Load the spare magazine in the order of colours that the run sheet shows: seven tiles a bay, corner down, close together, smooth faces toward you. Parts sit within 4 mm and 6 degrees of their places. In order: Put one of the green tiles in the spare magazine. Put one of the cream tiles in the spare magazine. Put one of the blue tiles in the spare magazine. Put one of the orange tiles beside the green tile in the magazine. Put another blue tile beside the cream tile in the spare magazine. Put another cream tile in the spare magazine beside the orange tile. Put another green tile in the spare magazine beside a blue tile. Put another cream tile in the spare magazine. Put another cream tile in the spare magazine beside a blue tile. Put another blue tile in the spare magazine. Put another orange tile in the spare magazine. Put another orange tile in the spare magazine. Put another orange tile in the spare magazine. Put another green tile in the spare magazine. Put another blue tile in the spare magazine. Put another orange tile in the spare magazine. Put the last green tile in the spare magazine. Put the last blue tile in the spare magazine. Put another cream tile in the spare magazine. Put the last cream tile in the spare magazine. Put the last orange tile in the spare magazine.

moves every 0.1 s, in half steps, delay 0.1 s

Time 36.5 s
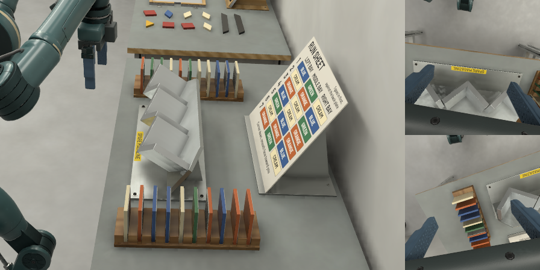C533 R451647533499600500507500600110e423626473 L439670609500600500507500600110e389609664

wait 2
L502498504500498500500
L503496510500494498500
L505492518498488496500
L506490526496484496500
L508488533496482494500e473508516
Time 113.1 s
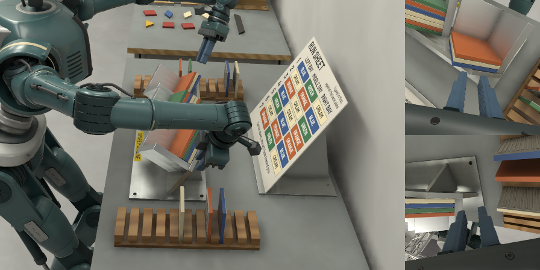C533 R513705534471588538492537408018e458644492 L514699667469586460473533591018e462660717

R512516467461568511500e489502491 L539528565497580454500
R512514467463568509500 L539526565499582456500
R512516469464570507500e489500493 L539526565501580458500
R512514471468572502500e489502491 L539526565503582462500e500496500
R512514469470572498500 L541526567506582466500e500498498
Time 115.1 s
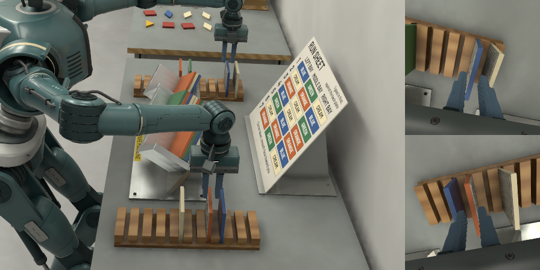C533 R519715517500600500400500497018e452646487 L538716705500600500600500503018e464662715

R500548504 L502546498
R500540500 L500540502
R500526500 L500528500
R500512500
R500506500 L500504500
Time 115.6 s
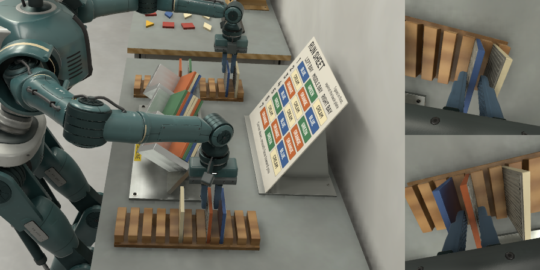C533 R519724518500600500400500497018e454649488 L538725704499600500600501503018e464666714

hold
hold
R500498500500500500482 L500500500500500500482
hold
hold
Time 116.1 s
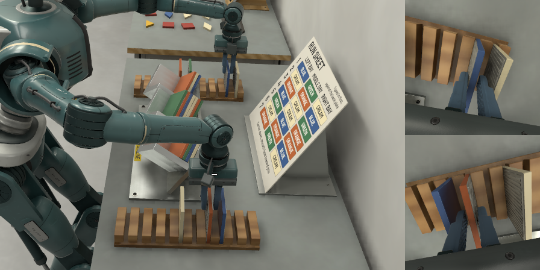C533 R519724518500600500400500497010e454650488 L538725704499600500600501503010e464666714

L500500500
R502498500 L502498500
R502488500 L502488500
R502476500 L502476500
R502462500 L500462500
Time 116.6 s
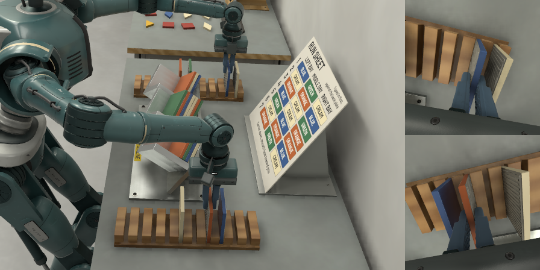C533 R519723518499600500400499497009e454649488 L538724704499600500600501503009e464666714

R502452500500500498500 L500452500
R502432502e496490498 L500432500500500498500e498464502
R500418500e492472501 L500418500
R498442498 L498440500
R500476500 L498476498
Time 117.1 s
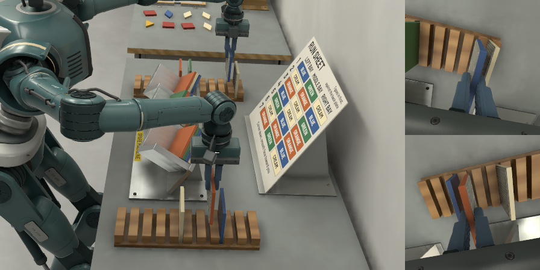C533 R519706518500600500400500497009e452644487 L538707704500600500600500503009e464658715

hold
R500500500
R498498500500498500500 L498498498500498500500
R496492506504486502500 L492494495496484504500
R493486513510470505500 L483490487495464510500
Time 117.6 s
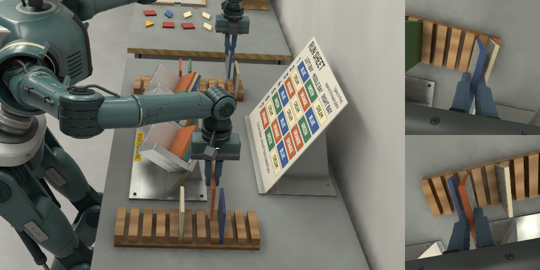C533 R519706519500600500400500495009e452644487 L538707704500600500600500505009e464658715

R489478519519450507500 L470482478491442519500
R486472523525436506500 L462476469492428525500
R484468527528430504500 L458472467492420529500
R482468527530430500500 L458474467496418530500
R482466529532430498500 L458474469498418534500e500492500
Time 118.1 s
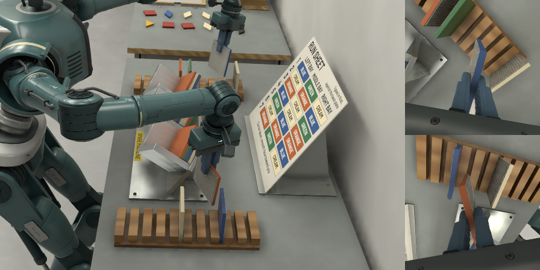C533 R516699525490597521419504441009e452646487 L528701696482597487573522565009e464657714

R484466529534430494500 L460474469503420536500e502490498
R484466529535432491500e502504500 L462472469505422538500e498488498
R484466529539434487500e500504500 L460472469507422540500e498484504
R484466531541436483500 L460472469511424541500e494480504
R482468531541438481500 L462474469513424543500e496480504
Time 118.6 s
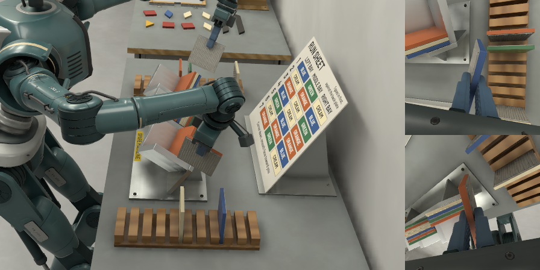C533 R512691532480589541463532413009e452647487 L519695689466590473510532594009e464654715

R482466533542438477500 L464472466515426547500e494482502
R482468533546442475500 L464472466515428549500e494490504
R480472535548446473500 L463474464517428549500e491496511
R481476537548448469500 L465476462517430549500e485498515
R479484544546448465500 L467482456518430551500e487498515
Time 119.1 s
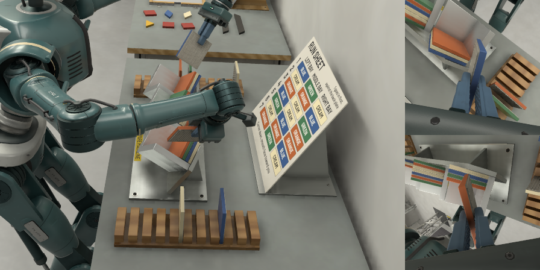C533 R507683542471572564525570433009e451652485 L508688678452576457435502576009e461651717

R479496550546448463500 L470488450518430553500e483504517
R478516556541448459500 L472500444516430553500e478514524
R478534562537448459500 L474514440514430551500e472516528
R480546562531452462500 L476536438513434547500
R484552555526456466500 L480550441513440539500
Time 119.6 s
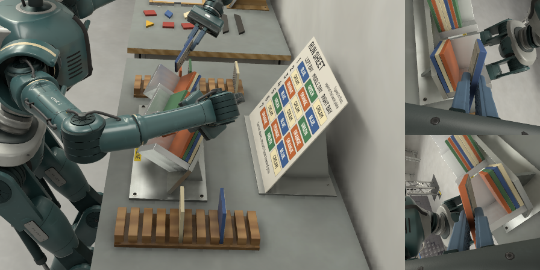C533 R501688557462559571571568481009e454658486 L500690664454562436412458523009e455654723

R487548543518466475500 L485552451508452532500
R490536533513476483500 L490540465506466522500
R495518518507488489500 L495524482503482512500
L498508494
hold
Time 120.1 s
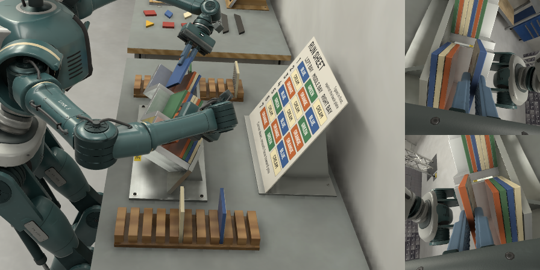C533 R499696564458558570582557502009e458663489 L498699656462558428418442497009e451657726

hold
R496514498 L498514500
R494530498 L496528500
R492538499 L492536501
R492534499 L492532501
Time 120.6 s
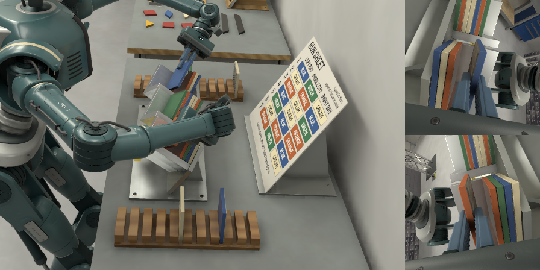C533 R499700564458558570582557502009e457664489 L497703655462558428418443497009e451658727

R492524501 L492522501
R494512500 L494510500
R496502500500498500500 L498504500
hold
hold
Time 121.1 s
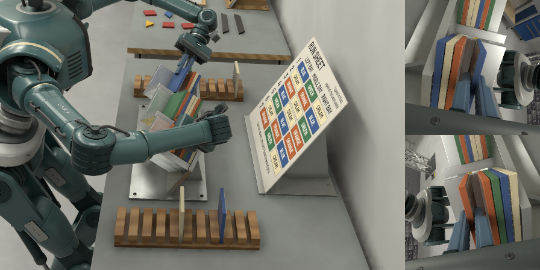C533 R497704564457558570582557502009e456666488 L496707656462558428418443497009e450660727

hold
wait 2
R500500498500500500515 L500498500500500500515
R500500498500500500509 L500498500500500500509
L498500500
hold
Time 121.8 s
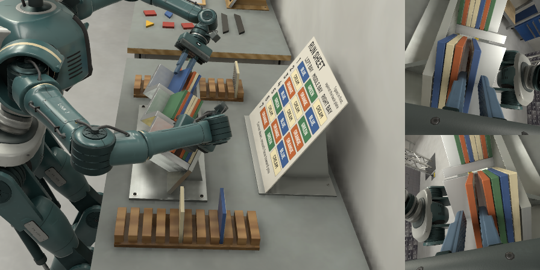C533 R497704564458558570582557502023e456666488 L496707656462558428418443497019e450660727

R504496494 L503494510
R511486483 L512480525
R520474467 L523466544497506492500e498486500
R531464452498498498500 L531458566495516480500e500482498
R534472445492496495500 L527468568493532464500e504486496
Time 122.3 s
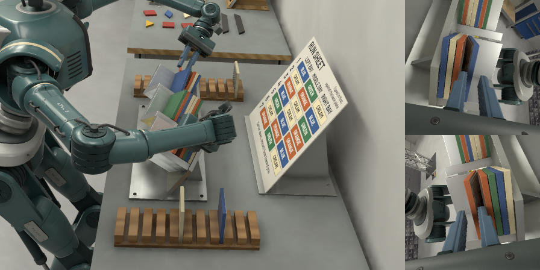C533 R501700558458558569582557503018e456664488 L500701664462559429414448503018e450658727

R535492449485492487500 L516488555492546446500e500494500
R531508456483488483500 L507506542490558439500e500500500
R525514462481488481500 L503514536490562437500e498500502
R524518464481488481500 L502516534490564439500
R524518466481490481500 L500514532490564441500
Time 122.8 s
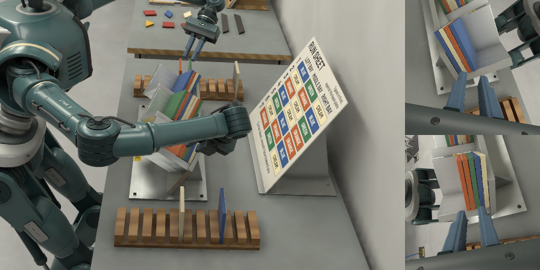C533 R508700547461572557589546502018e459661490 L503701675464572440411493545018e450657727

R524518466481490481500 L500516532492566444500
R526518466479492481500 L502516530494570444500
R526518466479492481500e500484502 L502518530494572448500
R524518466479492481500 L502518532497574450500
R524518468479494481500 L502516532497574452500
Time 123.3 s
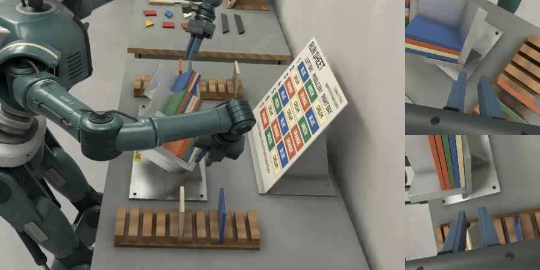C533 R515705537471588538595530503018e460658491 L503706685471586458469534589018e447658729

R524518468479494481500 L502516532499576454500
R526516466479494481500 L502516532501578458500e483496509
R526516464479496481500 L502516532503580460500
R526516466479496481500 L504514532503580464500
R526516466479496481500 L504516534506580466500
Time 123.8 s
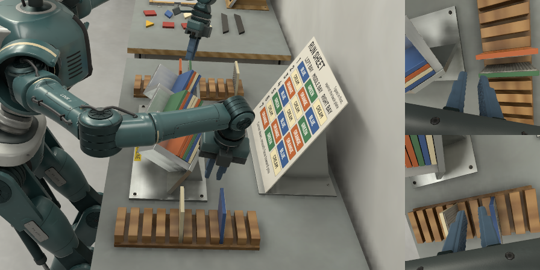C533 R521710529484596521599516503018e460657491 L504709692481594473540532586018e444659731

R526514468479498481500 L502516534508582467500
R524514468479500483500 L502516534512582471500
R520512473483500485500 L504512532512580475500
R515508481487498489500 L504512530515576479500e482494507
R509504487491500493500 L502512528513566483500
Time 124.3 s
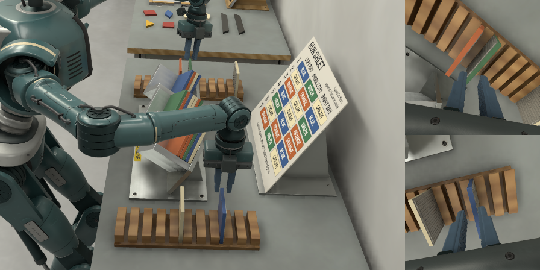C533 R527714521498600502600501503018e459656490 L505714702495600493595507529018e438660734

R504502494 L502508522511552487500
L501506514508534493500
hold
L500500500502504500500
L500500500
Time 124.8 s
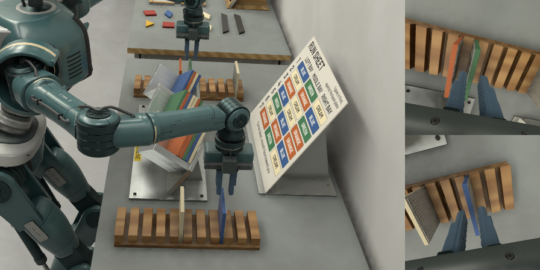C533 R528714520500600500600500503018e459656490 L505715705500600500600500503018e436660735

hold
R500506496 L500506496
R499514488 L501514486
R499528486 L501528484
R499542492 L499544492
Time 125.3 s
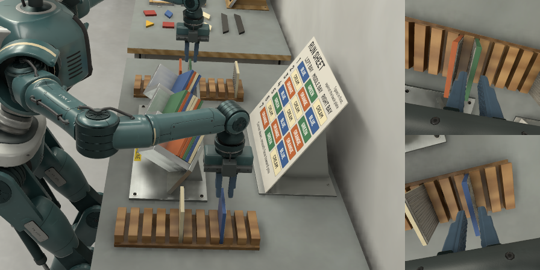C533 R527716518500600500600500503018e459657490 L505717703500600500600500503018e437660735

R500544498 L500546500
R500534502 L500536502
R500520502 L500520500
hold
hold
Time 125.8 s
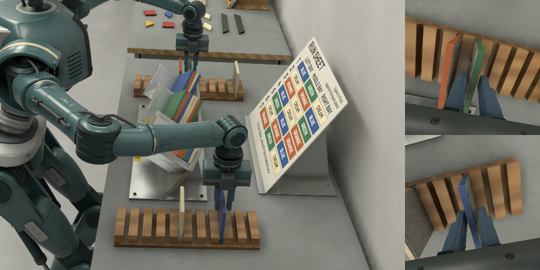C533 R527724518500600500600500503018e459660490 L505726702500600500600500503018e438663734

hold
R500500500500500500482 L500500500500500500482
hold
hold
hold
hold
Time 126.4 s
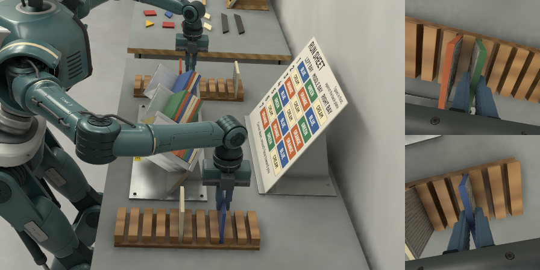C533 R527724518500600500600500503009e459660490 L505726703500600500600500503010e438663735

hold
R502494500 L502494500
R502482500 L502482500
R500468500 L500468500
R500458500 L500458500
R500442500e498472500 L500442500
R502422500 L500420500
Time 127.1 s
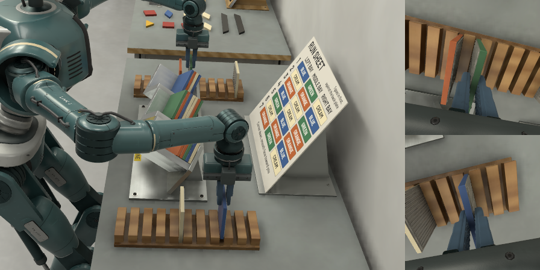C533 R527718518500600500600500503009e458657490 L505719703500600500600500503010e437661735

R500426500 L500426500
R498460500 L498460498
hold
L500500500
hold
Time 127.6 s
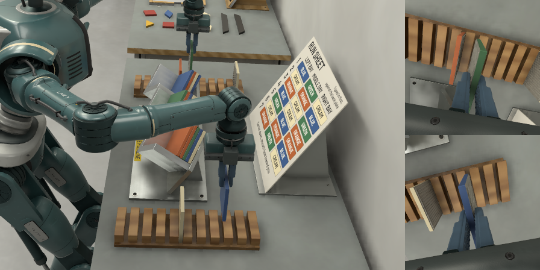C533 R527706518500600500600500503009e458653490 L505707702500600500600500503010e437658734

R496494502502500502500 L504492496498490500500
R490488507504500506500 L509478487494474502500e514486493
R481480515511500509500 L514462477492452505500
R471472522515500515500 L514450469489432509500
R466466524517500517500 L508448465487420517500
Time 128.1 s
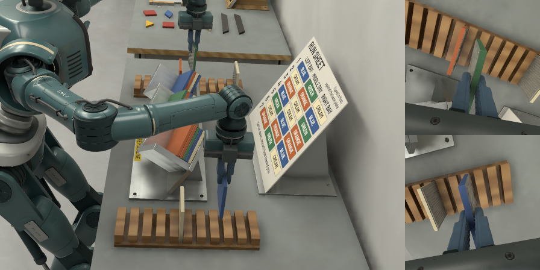C533 R525704520496600504600504503009e458652490 L507703700498600497598502522010e440656733

R466462526519500519500 L499454464488416525500
R466464526519502519500 L491464465490418531500e523486484
R468464528519502519500 L483470463492420535500e517484487
R468466530519502517500 L480474465495422536500
R470468534519504517500 L480476465497422540500
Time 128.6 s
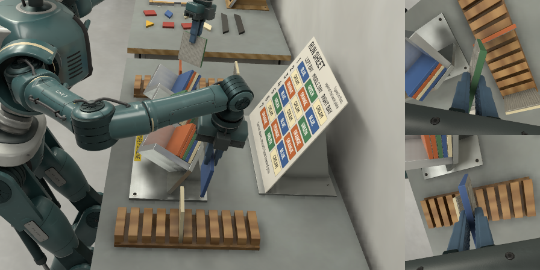C533 R517695527480596521598519504009e458652490 L506693691484597481555525580010e446653729

R472470536519506517500 L480478465499424542500
R477472540519506517500 L480478465501424546500
R477472542519506517500 L480476465503426548500e508490493
R477470544519508517500 L482476465507428550500
R479472546519508517500 L482478465510430551500
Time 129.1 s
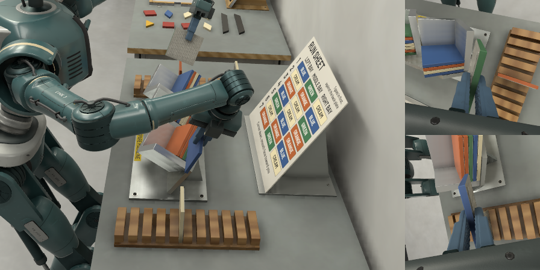C533 R509687538467586540594534504009e458652490 L500686681465585462472529591010e450651727

R479478548519508517500 L483482463510430553500
R479486550519510517500 L487490461510432555500
R480496552519510517500 L489498457512432555500
R480510554519510515500e496512494 L491512453514432555500e498502502
R478526556517512515500 L494526448514432555500e496504504
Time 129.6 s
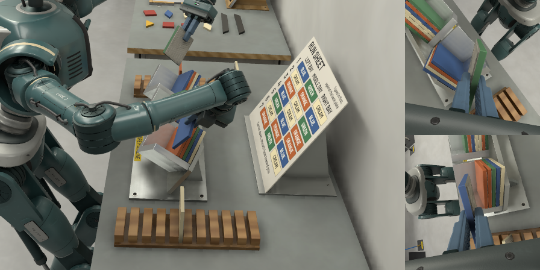C533 R504683549460573555589546503009e458654490 L497683671456572446421497561010e450651726

R476536552515512515500 L498538448514436553500e496510504
R475544546515508513500 L501550452514440551500e496512504
R478540536513506509500 L501550460513450545500
R484532525509506507500 L502542468510460535500
R489520515504504506500 L500526478506474524500
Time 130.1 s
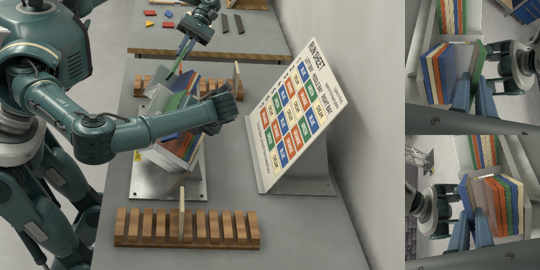C533 R498693563457560568583556503009e456661488 L496695658460559430414449505010e450654727

R494510506 L499512492
L500502500500498502500
hold
hold
R498514500 L496514498
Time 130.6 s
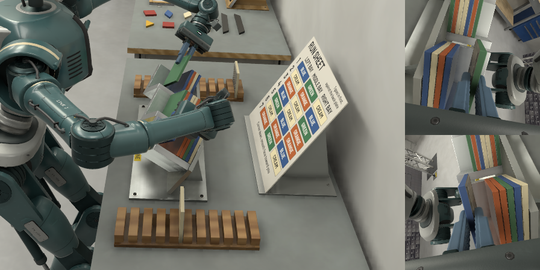C533 R497695564457558569582557502009e456661488 L496698656462558428418443497010e450655727

R494528500 L494530498
R492536499 L492538501
R492532499 L492534501
R492524499 L492522501
R494512498 L494512500
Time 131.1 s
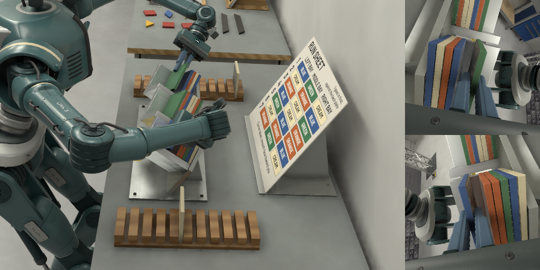C533 R496702564457558569582557503009e456664488 L494705655462558428418443498010e449657728

hold
R498500500
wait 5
R498500498
hold
hold
R498500498500500500514 L500500500500500500514
R498500498500500500509 L500500500500500500509
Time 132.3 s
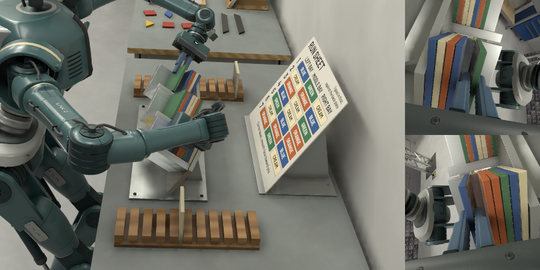C533 R495703564457558569582557502009e455664487 L494706656462558428418443498010e449658728

hold
hold
R504496494 L503492508
R511486483 L510478523
R520474467 L525466546500504494500
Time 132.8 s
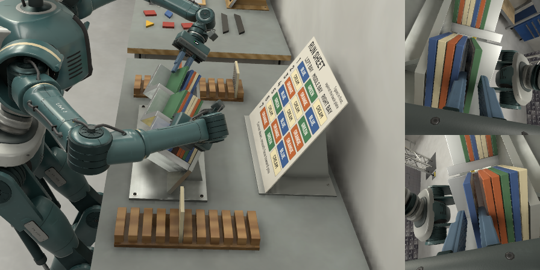C533 R495703563457558569582557502018e455664487 L494705657462558428418443498019e449658728

R527464450498498498500 L541458567497514482500
R526472444491494493500 L547466571493530464500
R519492451485490487500 L544488557490546449500e527490480
R509508457483488483500 L541506543490558439500
R503516462481488483500 L541514537490562437500
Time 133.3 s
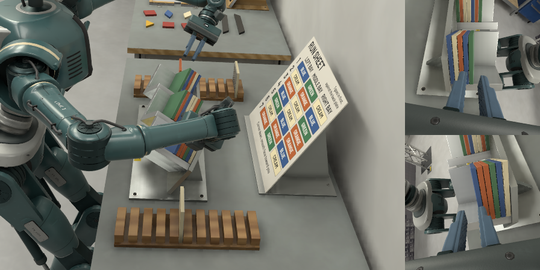C533 R501697551458565563585552503018e455661487 L505698672462565434408469522019e453656725

R499520464481490481500 L538516533490564439500
R500520466481490481500e489486493 L538518533490566439500
R502520466481490481500 L538518531492568442500
R502518466479492481500 L538518531494570444500
R501520464479492481500 L538520531494572446500e523496478
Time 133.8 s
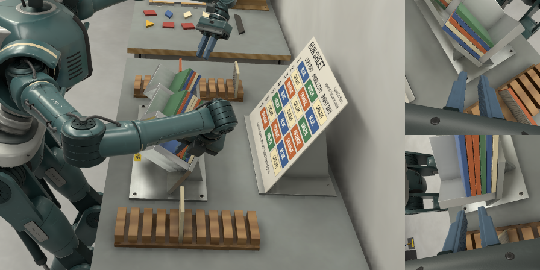C533 R501703541465581547593538503018e451659485 L516702681467579449435520573019e460657719

R501518464479492481500 L538520533494572448500e521494481
R502518466479494481500 L540516533497574450500
R504518468479494481500 L540516533499578452500
R504518466479494481500 L540518533501578456500
R504516466479496483500 L542518533503580458500
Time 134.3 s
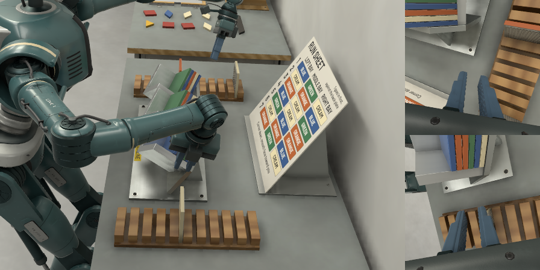C533 R501707533477593530597524503018e448658482 L525707689475590464500537593019e464657715

R502518466479496483500 L542518533505580462500
R502518466479496481500 L540518533507582463500e515496483
R504516466481498481500 L541518535508582467500e515494481
R504514468481498483500 L543516537510584469500
R502512474483500485500 L542514533514582473500
